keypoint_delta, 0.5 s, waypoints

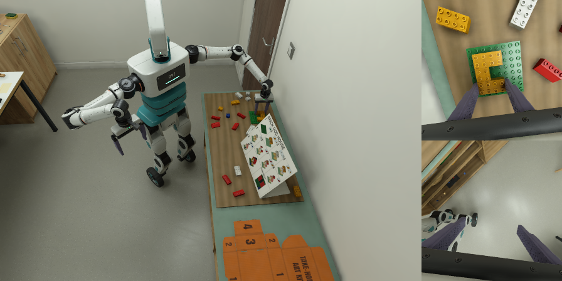R -365 1005 761, 0 100 0, -70 0 -71, 128. L 413 1302 1315, 0 100 0, -100 0 -5, 62. Base. Camera 1336, 2 78 62, 100 -3 0

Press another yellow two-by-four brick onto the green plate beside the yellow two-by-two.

R504499500499500500499500500 L501501500485499500511501501 B500500500
